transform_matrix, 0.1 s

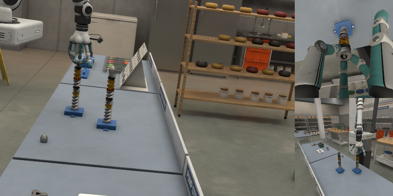R 318 324 273, 0 0 -100, -87 -50 1, 30, tips 0 -24 146, 95 -30 143, 13 18 146, -13 18 147, -89 -29 145. Base. Camera 824 -1738 677, -7 97 -25, 99 10 13
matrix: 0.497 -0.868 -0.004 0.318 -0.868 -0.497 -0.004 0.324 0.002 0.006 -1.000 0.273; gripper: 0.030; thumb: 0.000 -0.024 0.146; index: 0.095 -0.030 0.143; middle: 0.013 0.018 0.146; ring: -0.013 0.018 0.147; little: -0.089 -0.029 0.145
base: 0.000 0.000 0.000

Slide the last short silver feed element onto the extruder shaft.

matrix: 0.497 -0.868 -0.003 0.318 -0.868 -0.497 -0.003 0.323 0.001 0.004 -1.000 0.264; gripper: 0.014; thumb: 0.000 -0.015 0.143; index: 0.099 -0.032 0.140; middle: 0.009 0.012 0.144; ring: -0.009 0.012 0.143
